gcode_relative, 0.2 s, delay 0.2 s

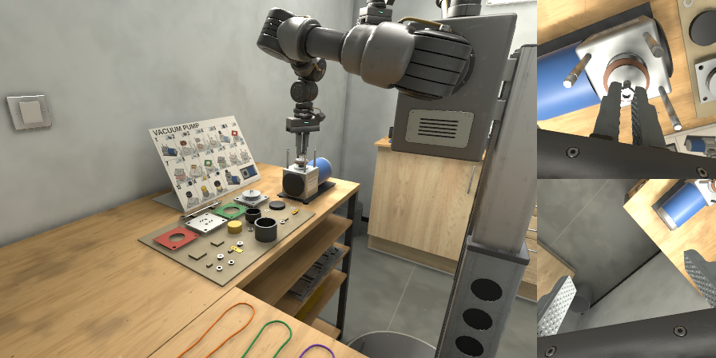R 338 -303 532, 0 1 -100, 53 85 1, 110. L 475 -47 175, 0 0 -100, 57 82 0, 12. Base. Camera -9 886 444, 53 -78 -34, -83 -56 0

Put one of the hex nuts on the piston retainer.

T2 G91 G1 X0.0 Y0.0 Z0.0 A0.0 B0.0 C0.0 S8.8
